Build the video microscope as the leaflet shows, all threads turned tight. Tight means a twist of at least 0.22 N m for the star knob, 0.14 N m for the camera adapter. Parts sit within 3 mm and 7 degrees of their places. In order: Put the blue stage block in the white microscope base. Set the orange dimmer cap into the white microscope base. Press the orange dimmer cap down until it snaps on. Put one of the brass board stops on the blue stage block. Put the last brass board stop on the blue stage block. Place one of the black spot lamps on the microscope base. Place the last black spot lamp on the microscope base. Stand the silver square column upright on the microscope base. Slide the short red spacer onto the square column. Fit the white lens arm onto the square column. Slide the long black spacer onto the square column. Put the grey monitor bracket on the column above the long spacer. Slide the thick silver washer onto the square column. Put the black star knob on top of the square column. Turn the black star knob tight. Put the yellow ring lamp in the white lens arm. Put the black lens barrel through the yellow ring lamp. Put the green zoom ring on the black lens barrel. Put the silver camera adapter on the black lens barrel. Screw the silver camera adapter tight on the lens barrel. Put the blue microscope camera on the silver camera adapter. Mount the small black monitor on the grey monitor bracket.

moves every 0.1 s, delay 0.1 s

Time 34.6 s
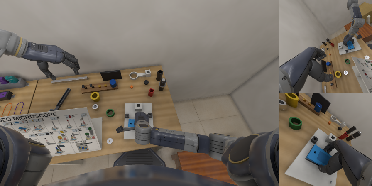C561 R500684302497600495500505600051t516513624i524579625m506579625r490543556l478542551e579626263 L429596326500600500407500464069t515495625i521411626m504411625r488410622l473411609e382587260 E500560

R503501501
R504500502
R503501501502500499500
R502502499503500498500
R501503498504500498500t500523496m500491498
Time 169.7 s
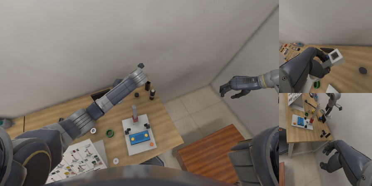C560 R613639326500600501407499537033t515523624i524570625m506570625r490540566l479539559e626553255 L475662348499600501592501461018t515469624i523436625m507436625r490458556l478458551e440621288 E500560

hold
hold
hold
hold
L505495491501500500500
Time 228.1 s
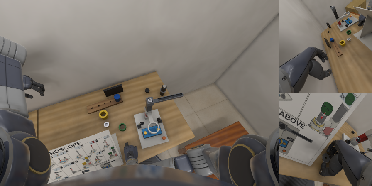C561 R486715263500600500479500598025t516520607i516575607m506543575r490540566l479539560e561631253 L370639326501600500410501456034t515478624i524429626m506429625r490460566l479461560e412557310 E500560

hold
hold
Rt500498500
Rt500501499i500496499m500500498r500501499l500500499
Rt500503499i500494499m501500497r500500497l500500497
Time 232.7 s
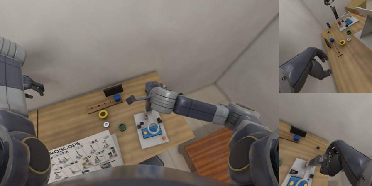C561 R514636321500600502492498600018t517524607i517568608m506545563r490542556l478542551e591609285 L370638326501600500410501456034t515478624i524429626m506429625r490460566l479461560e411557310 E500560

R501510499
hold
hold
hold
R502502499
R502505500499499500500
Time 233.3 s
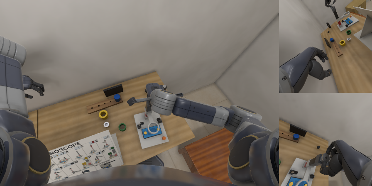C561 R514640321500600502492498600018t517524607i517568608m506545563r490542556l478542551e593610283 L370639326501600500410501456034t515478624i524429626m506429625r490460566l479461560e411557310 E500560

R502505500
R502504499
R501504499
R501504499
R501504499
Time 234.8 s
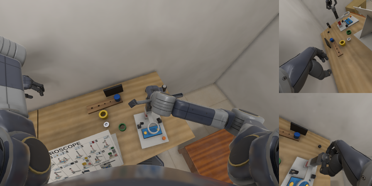C561 R515646321499600501491499600018t517524607i517568608m506545563r490542556l478542551e594610280 L370639326501600500410501456034t515478624i524429626m506429625r490460566l479461560e411557310 E500560

hold
hold
R501500499
hold
R501501499
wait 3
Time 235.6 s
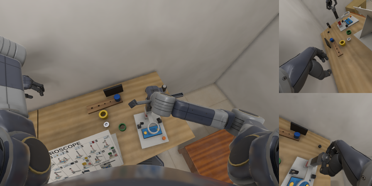C561 R515646321499600501491499600018t517524607i517568608m506545563r490542556l478542551e594610280 L370639326501600500410501456034t515478624i524429626m506429625r490460566l479461560e411557310 E500560

Rt500502499i501496499
Rt501500500i500499500
Rt500498500i500502500
Rt499497500i499503500
Rt499495501i499505500
Rt498492501i499508500m500499503r500499502l500499501
Rt498492501m500499506r500497503l501497503
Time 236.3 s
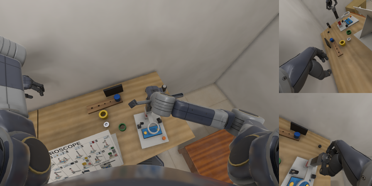C561 R515646321499600501491499600022t516521606i517571608m506545563r490542556l478542551e594610280 L370639326501600500410501456034t515478624i524429626m506429625r490460566l479461560e411557310 E500560

Rr500499506l501498505
Rt501499500m500500506r500500504
Rt501502500m500500505r500499503l500500502
Rm500500505r500500502l500500502
Rr500500502
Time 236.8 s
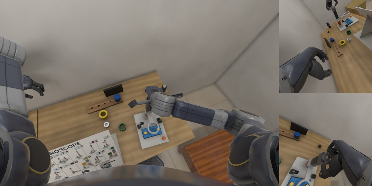C561 R515646321499600501491499600031t515515607i516578608m506544571r490540562l479539556e594610280 L370639326501600500410501456034t515478624i524429626m506429625r490460566l479461560e411557310 E500560

Rr500500502
Rr500500502l500500502
Rr500500502
hold
Rl501500501
hold
L500499499500500501500
L497499498500499501500
L495498498501498502500
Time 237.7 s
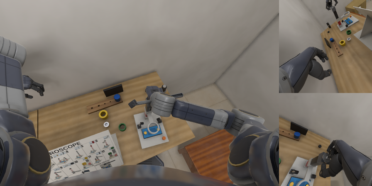C561 R515646321499600501491499600030t515516607i516578608m506544574r490540566l479539559e594610280 L370639326500600500410500456034t515478624i524429626m506429625r490460566l479461560e411557310 E500560

Re501500500 L492498498502498502500e499506499
L490497498502498503500e497508499
L487497497502498503500e498511498
L485496498503498504500e498511498
Re500499504 L484497497503498504500e496511497
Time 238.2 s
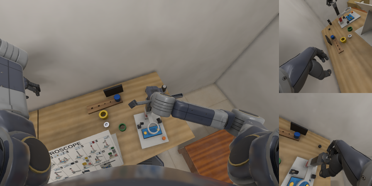C561 R515647321499600501491499600030t515516607i516578608m506544574r490540566l479539559e594611280 L365638325497600503412498453034t515478624i524429626m506429625r490460566l479461560e410560309 E500560

L482495497504497505500e494510496
L481495497504498505500e496513495
R502500499 L481495497504499506500e496516495
L482494498505499506500e497516495
L483493500505500506500e495516494
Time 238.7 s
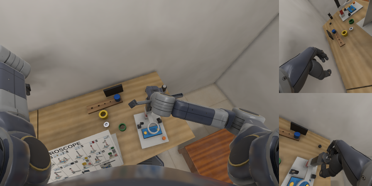C561 R515647321499600501491499600030t515516607i516578608m506544574r490540566l479539559e595610281 L353636325487599509414493449034t515478624i524429626m506429625r490460566l479461560e408566307 E500560

L484494501505501506500e494520492
L485495501505502506500e494519491
L488496502505504505500e494520489
L492496503505505504500e494521488
L496498503505506503500e495520488
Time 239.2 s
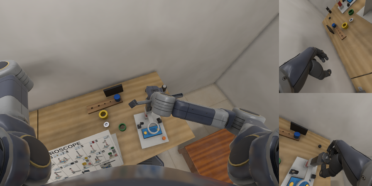C561 R515646321499600501491499600030t515516607i516578608m506544574r490540566l479539559e595610280 L344633326478596518414489450034t515478624i524429626m506429625r490460566l479461560e405576302 E500560

L498500503505506503500e495521487
L499501502504505502500e495521485
L499500498503503502500e494520484
L496497493502501502500e494518482
L491493488502497503500e493518480
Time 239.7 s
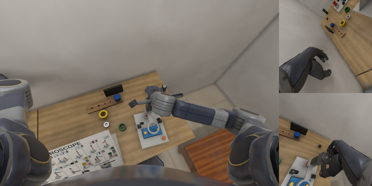C561 R515646321499600501491499600030t515516607i516578608m506544574r490540566l479539559e595610281 L342633328475593527410488458034t515478624i524429626m506429625r490460566l479461560e402587295 E500560

L487487484501492504500e492517478
L484480481500489505500e491514477
L484474480500488506500e491512476
L487471482501488507500e491512475
L492469486501488507500e492511474
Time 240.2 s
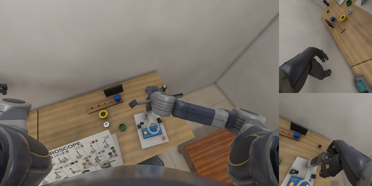C561 R515646322499600501491499600030t515516607i516578608m506544574r490540566l479539559e595610281 L334625320464590523418481446034t515478624i524429626m506429625r490460566l479461560e398596283 E500560

L500470490501490506500e493510474
L508474495501493505500e494510474
L516479500501496504500e495509475
L523483503e497508475
L530488505501501500500e498507476
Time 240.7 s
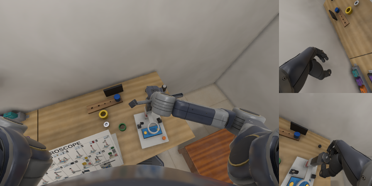C561 R515646322499600501491499600030t515516607i516578608m506544574r490540566l479539559e595610281 L334610316451585518430474433034t515478624i524429626m506429625r490460566l479461560e394602269 E500560

L537495506500502498500e499508476
L542500506499504496500e499507477
L546504505498505494500e500506478
L549507503498505493500e501505480
L551509500497506492500e502505481
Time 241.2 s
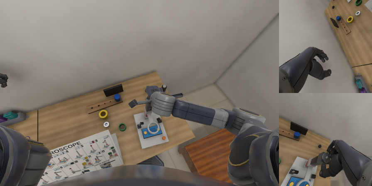C561 R515646322499600501491499600030t515516607i516578608m506544574r490540566l479539559e595610281 L355608320456588519426476437034t515478624i524429626m506429625r490460566l479461560e394606256 E500560

L552511498496507491500e502504482
L552512495495507490500e502503484
L551512492495506490500e503504485
L549510490495506490500e503503487
L547509489494506490500e503502488
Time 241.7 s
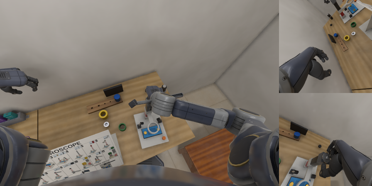C561 R515646322499600501491499600030t515516607i516578608m506544574r490540566l479539559e595610281 L380614319471594516417483447034t515478624i524429626m506429625r490460566l479461560e395609246 E500560

L544508487494506490500e503502490
L540507487494506491500e503502491
L536506487495505492500e503502492
L532504487495504493500e503502492
L527503487495503494500e502502494
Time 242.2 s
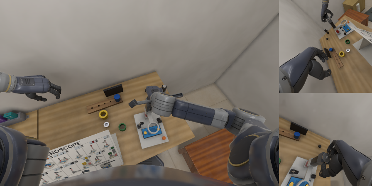C561 R515647322499600501491499600030t515516607i516578608m506544574r490540566l479539559e595610281 L405620313489599508410493458034t515478624i524429626m506429625r490460566l479461560e397610240 E500560

L522502489496503495500e501501495
L518501491497503495500e501501496
L513500493e501501498
L507500496499501498500e501501499
L503499498
